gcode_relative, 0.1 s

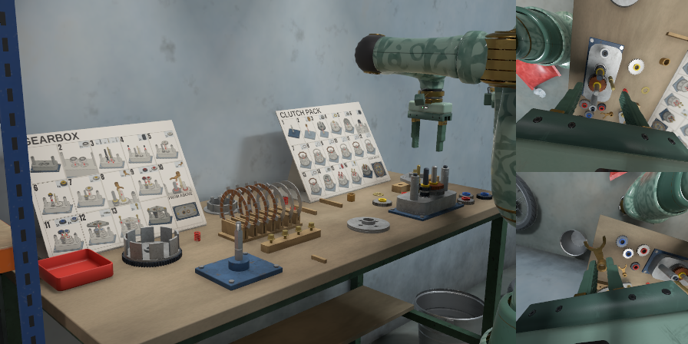R 347 -367 204, -1 0 -100, -47 88 0, 17. L 387 -32 190, 0 1 -100, 100 -3 0, 67. Base. Camera -457 1378 466, 72 -66 -22, -67 -74 0

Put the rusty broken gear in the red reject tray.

T1 G91 G1 X0.0 Y0.0 Z0.0 A0.0 B0.0 C0.0 S0.3
T2 G91 G1 X-0.1 Y-9.6 Z-0.5 A0.0 B0.1 C-2.7 S66.6
